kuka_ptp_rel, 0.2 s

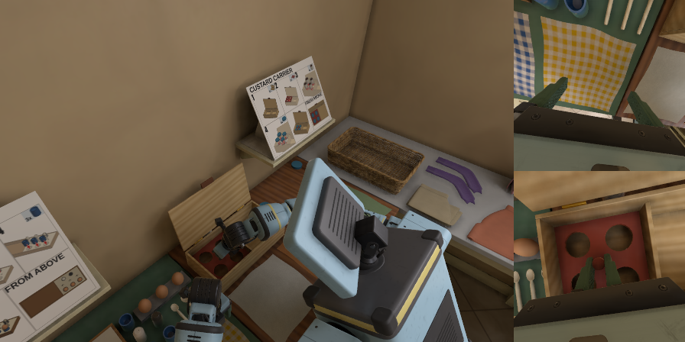R joints 122 -8 -91 64 -115 80 -109, 623 109 79, 46 2 -89, 6 -100 1, 19. L joints 96 67 -42 125 96 -115 55, 402 342 149, 0 0 -100, 0 -100 0, 110. Torso joints 335. Base. Camera 15 581 1141, 51 -57 -65, -75 -67 0

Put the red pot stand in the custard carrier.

R: PTP_REL {A1 -0.41, A2 -0.09, A3 -0.33, A4 -0.02, A5 -0.29, A6 -0.34, A7 0.26}
R: GRIP(0.0)
